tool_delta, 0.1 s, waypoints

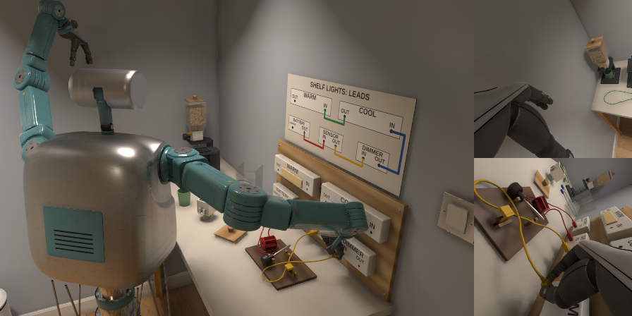R 299 626 891, 33 93 14, -40 0 92, 3, tips 16 34 124, 16 59 125, 6 45 63. L -643 121 1495, 0 100 0, -21 0 -98, 96, tips 15 12 123, 21 -106 124, 4 -106 125. Base. Camera 706, 0 34 94, 100 0 0

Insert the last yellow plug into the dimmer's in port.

R495500502499499498497t500513496i502487495m500500500 L500500500500500500500 B500499500
